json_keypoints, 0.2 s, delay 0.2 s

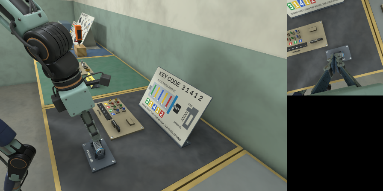R 595 -145 76, 24 13 -96, 49 -87 1, 2. Camera 698 -536 437, 7 87 -49, 100 -3 9
{"arm": {"points": [566.1, -160.6, 191.2, 589.8, -135.8, 75.7, 600.6, -154.9, 75.9]}}

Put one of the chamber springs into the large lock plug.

{"arm": {"points": [568.1, -161.1, 189.5, 591.0, -137.4, 73.7, 600.8, -154.8, 73.8]}}
